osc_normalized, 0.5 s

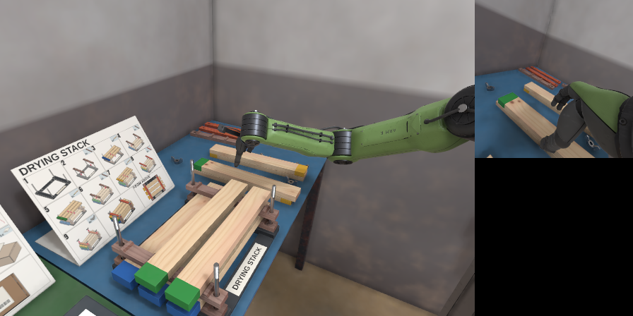R 430 -590 147, 15 -26 -95, -43 -88 18, 66, tips 15 6 124, 24 88 125, 6 87 126, -10 40 66. Base. Camera 636 211 609, -21 -84 -50, -97 23 3

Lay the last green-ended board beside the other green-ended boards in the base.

[0.005, 0.007, 0.004, 0.000, 0.000, 0.000, -0.39, 0.000, 0.000, 0.000, 0.000, 0.000, 0.000, 0.000, 0.000, 0.000, 0.000, 0.000, 0.000, 0.144, -0.006, -0.139]
